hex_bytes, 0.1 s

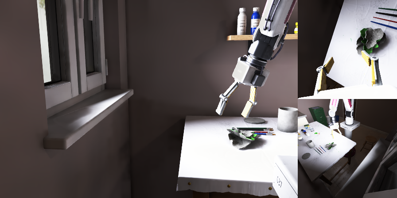R 294 240 977, -30 93 21, 90 20 40, 104. Camera 385, 0 19 98, 100 2 0

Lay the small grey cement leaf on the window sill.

88D9088338008428A24BF
